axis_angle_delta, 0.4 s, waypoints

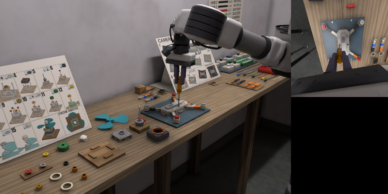R 638 62 146, 0 1 -100, 99 13 0, 17. Base. Camera -33 947 504, 65 -67 -36, -71 -70 0

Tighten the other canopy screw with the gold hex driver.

position: 0.0 0.0 -0.7; rotation: -0.03 0.02 -1.00 0.4; gripper: 0.8
base: 0.0 0.0 0.0
